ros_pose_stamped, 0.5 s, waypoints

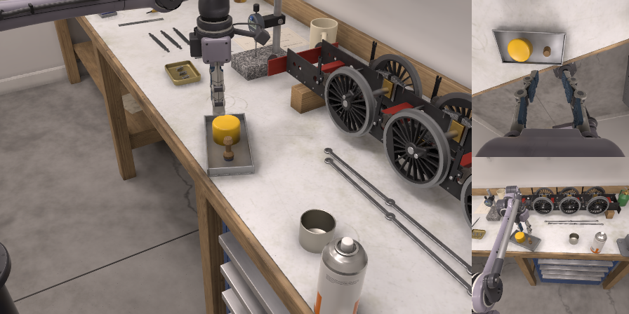R 531 45 162, 0 0 -100, -38 -93 0, 45. Camera 179 -702 654, 37 70 -61, 88 -47 -2
pose: {position: {x: 0.5311, y: 0.0450, z: 0.1623}, orientation: {x: -0.981, y: 0.193, z: 0.003, w: 0.001}}
gripper: {position: 0.0454}

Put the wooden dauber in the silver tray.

pose: {position: {x: 0.4927, y: 0.0420, z: 0.1907}, orientation: {x: -0.982, y: 0.189, z: 0.001, w: 0.001}}
